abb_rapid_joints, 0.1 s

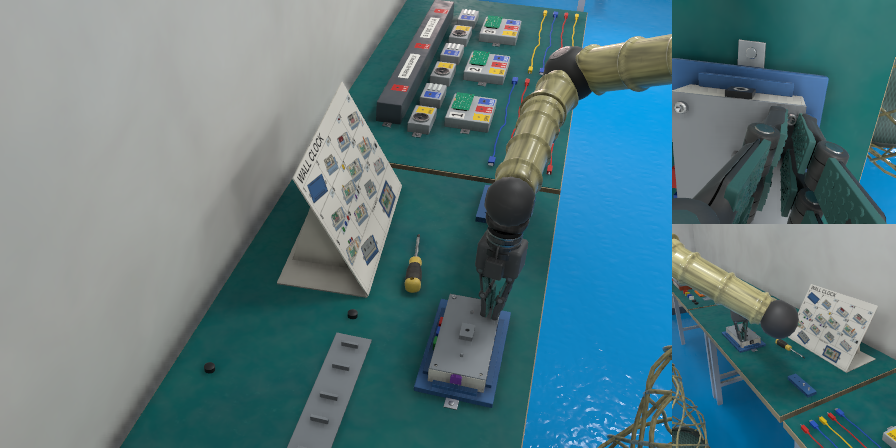R joints 53 43 93 127 -125 -87 6, 483 -75 63, 1 2 -100, -98 22 0, 8. Torso joints 822. Base. Camera 480 1161 1105, 20 -79 -58, -97 -25 0
MoveAbsJ [53.2,43.4,93.3,126.8,-125.0,-86.8,5.9], vmax, fine, tool0;
g_MoveTo 7.9;
Set_torso [822.4];
Set_base [0.0,0.0,0.0];

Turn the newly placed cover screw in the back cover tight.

MoveAbsJ [53.1,43.5,93.3,126.7,-124.9,-86.6,5.9], vmax, fine, tool0;
g_MoveTo 0.0;
